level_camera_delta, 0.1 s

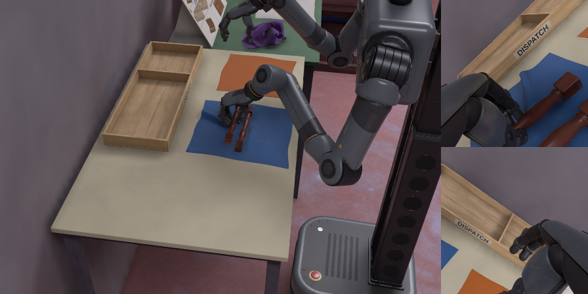R 54 923 1663, -5 100 -4, -98 -4 20, 60, tips 17 8 124, 27 85 125, 6 85 124, -16 86 121. L 41 1074 1407, -5 100 0, 95 5 -30, 11, tips 17 -30 124, 25 -59 125, 6 -57 125, -13 -56 121. Base. Camera 1120, 0 65 76, 100 0 0

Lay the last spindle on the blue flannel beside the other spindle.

R500500500500500500499t500500500i500500500m500500500r500500500 L500501500500500501489t499483494i499508497m500505498r500504498
